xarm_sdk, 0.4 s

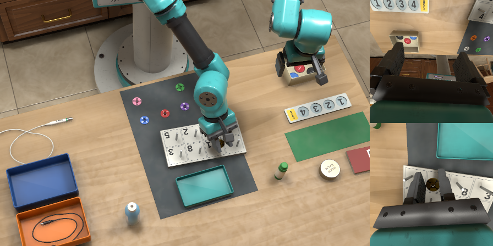R 786 72 76, 47 17 -86, 34 -94 0, 27. L 661 291 250, 0 0 -100, 0 -100 0, 94. Camera 1470 -258 1693, -42 13 -90, 17 98 6
right.set_servo_cartesian([786.3, 72.4, 76.5, -179.7, -30.2, 19.8])
right.set_gripper_position(245)
left.set_servo_cartesian([661.5, 291.1, 249.8, 180.0, 0.0, 0.0])
left.set_gripper_position(850)

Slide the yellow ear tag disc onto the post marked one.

right.set_servo_cartesian([786.5, 72.0, 48.0, -179.7, -30.1, 19.8])
right.set_gripper_position(215)
left.set_servo_cartesian([661.6, 291.0, 249.7, 180.0, 0.0, 0.0])
